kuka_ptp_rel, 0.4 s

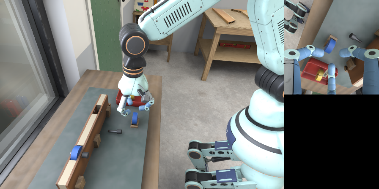R joints -24 18 96 -6 56 16, 442 200 88, 0 0 -100, 98 20 0, 38, tips 0 -27 133, 23 13 133, -23 13 133. Torso joints 145. Base. Camera 298 625 508, 20 -76 -62, -96 -28 4

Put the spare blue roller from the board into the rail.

PTP_REL {A1 0.35, A2 2.32, A3 1.97, A4 -0.25, A5 -4.23, A6 1.03}
GRIP(38.4)
